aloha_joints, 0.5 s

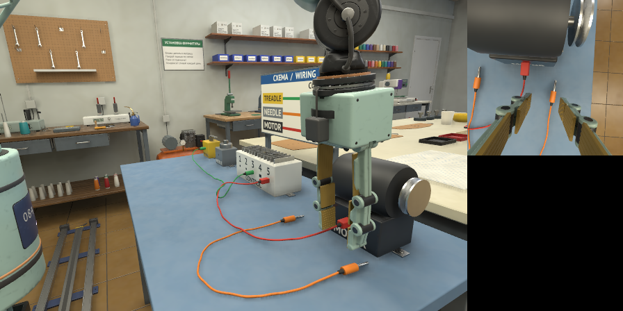R joints 37 48 98 7 31 -38, 713 -482 90, 8 2 -100, -7 -100 -2, 60. Torso joints 161. Camera 358 -787 334, 42 88 -24, 90 -44 -4
[0.640, 0.839, 1.703, 0.122, 0.545, -0.671, 0.34, 0.161]

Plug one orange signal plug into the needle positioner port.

[0.657, 0.876, 1.687, 0.106, 0.511, -0.674, 0.34, 0.161]
